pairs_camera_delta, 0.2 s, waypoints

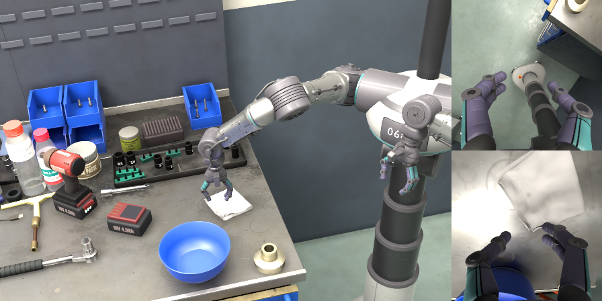R -21 122 1411, 6 81 58, 99 -12 6, 34, tips 0 -23 96, 8 22 97, -8 22 97. L 362 70 1150, -17 86 48, -59 -48 65, 45, tips 0 29 96, 8 -27 97, -8 -28 97. Camera 985, -7 -81 -58

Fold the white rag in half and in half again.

R: position x=-6 y=+3 z=+7 rotation rx=+7.1 ry=-7.6 rz=-5.9 grip=+2 thumb thumb_x=+0 thumb_y=-1 thumb_z=+0 index index_x=+0 index_y=+0 index_z=+0 middle middle_x=+0 middle_y=+0 middle_z=+0 | L: position x=+0 y=-1 z=+0 rotation rx=-0.2 ry=+0.2 rz=+0.5 grip=+1 thumb thumb_x=+0 thumb_y=+0 thumb_z=+1 index index_x=+0 index_y=+0 index_z=+0 middle middle_x=+0 middle_y=+0 middle_z=+0
